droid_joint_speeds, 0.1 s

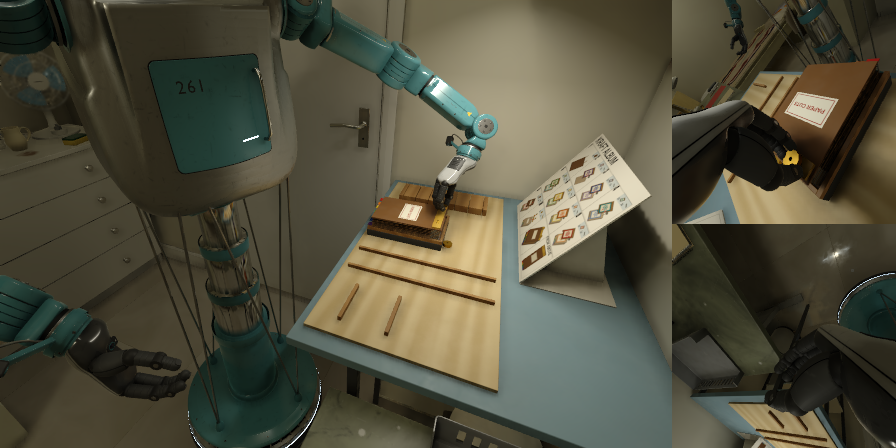R joints 49 66 -112 102 -90 -16 -31, 370 -243 116, 70 72 -2, -4 1 -100, 24, tips 15 27 124, 21 67 125, 5 66 125. L joints 36 63 -62 44 -54 77 52, 318 521 91, 0 0 -100, -3 100 0, 17, tips 15 -29 124, 24 -62 126, 7 -61 126. Torso joints 479. Base. Camera 741 -268 540, -64 57 -52, 67 74 -1

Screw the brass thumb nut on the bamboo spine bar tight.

[0.00, -0.01, 0.00, -0.01, -0.01, 0.00, 0.02, 0.74, 0.000, 0.000, 0.000, 0.000, 0.000, 0.000, 0.000, 0.000, 0.000, 0.40, -0.39, -0.19, -0.63, -0.43, 0.56, -0.68, 0.97, 0.000, 0.000, 0.000, 0.000, 0.000, 0.000, 0.000, 0.000, 0.000, 0.000, 0.000, 0.000, 0.00]
